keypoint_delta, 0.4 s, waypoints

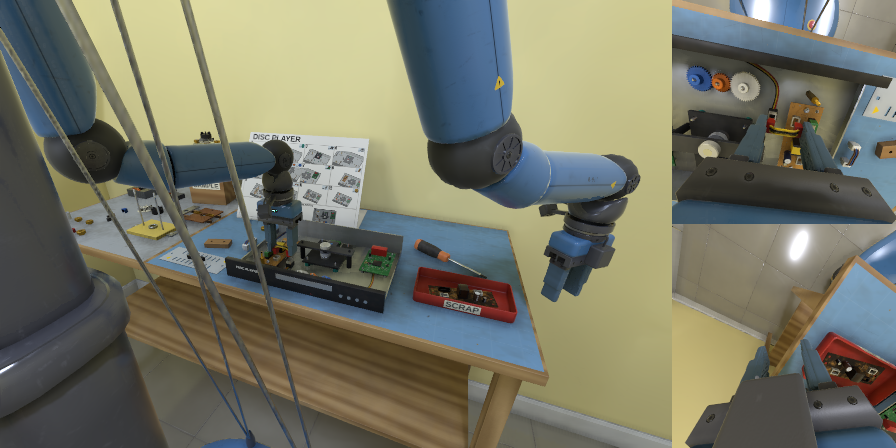R 439 364 481, 0 100 0, -95 0 -32, 46. L -129 378 663, -1 100 -1, -94 0 35, 47. Base. Camera 436, 0 43 90, 100 -1 0

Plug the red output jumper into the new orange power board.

R500500500500499500500499500 L500518499509500499491500505 B500500500
